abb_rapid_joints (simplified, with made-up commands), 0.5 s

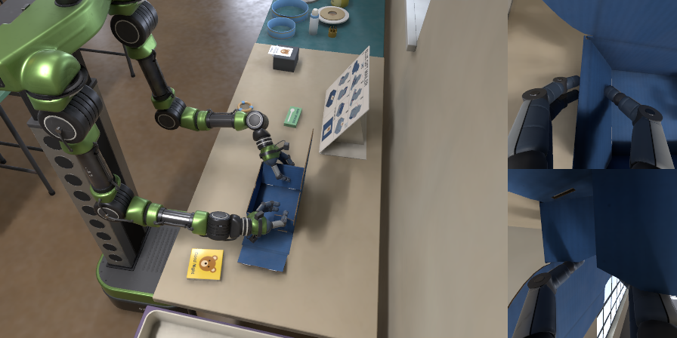R joints 1 -5 94 57 -18 -164, 608 -90 80, 55 78 -30, -83 55 -8, 22, tips 0 -20 146, 12 19 146, -12 18 146. L joints -3 3 97 49 -68 69, 617 103 52, 64 -11 -76, -9 -99 7, 33, tips 0 26 145, 12 -25 146, -12 -25 146. Torso joints 582. Base. Camera 672 -911 1243, -12 64 -75, 99 17 -1
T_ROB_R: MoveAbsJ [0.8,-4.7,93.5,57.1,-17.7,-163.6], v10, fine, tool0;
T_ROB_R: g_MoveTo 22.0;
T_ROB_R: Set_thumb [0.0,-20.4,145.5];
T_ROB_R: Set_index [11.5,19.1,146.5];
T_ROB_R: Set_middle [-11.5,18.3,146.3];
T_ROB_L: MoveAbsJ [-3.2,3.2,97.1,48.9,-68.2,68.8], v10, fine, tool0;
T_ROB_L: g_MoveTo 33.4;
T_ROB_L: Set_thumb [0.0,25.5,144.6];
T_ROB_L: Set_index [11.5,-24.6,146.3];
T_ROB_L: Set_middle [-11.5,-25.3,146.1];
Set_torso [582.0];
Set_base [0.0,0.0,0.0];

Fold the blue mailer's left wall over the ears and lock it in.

T_ROB_R: MoveAbsJ [0.8,-4.4,92.3,59.3,-17.6,-165.4], v20, fine, tool0;
T_ROB_R: g_MoveTo 24.4;
T_ROB_R: Set_thumb [0.0,-21.9,145.9];
T_ROB_R: Set_index [11.5,19.1,146.4];
T_ROB_R: Set_middle [-11.5,18.4,146.3];
T_ROB_L: MoveAbsJ [-4.9,6.5,92.0,42.8,-67.9,71.8], v50, fine, tool0;
T_ROB_L: g_MoveTo 7.9;
T_ROB_L: Set_thumb [0.0,14.4,142.5];
T_ROB_L: Set_index [11.5,-11.9,143.9];
T_ROB_L: Set_middle [-11.5,-13.4,144.1];
Set_base [0.0,0.2,0.0];
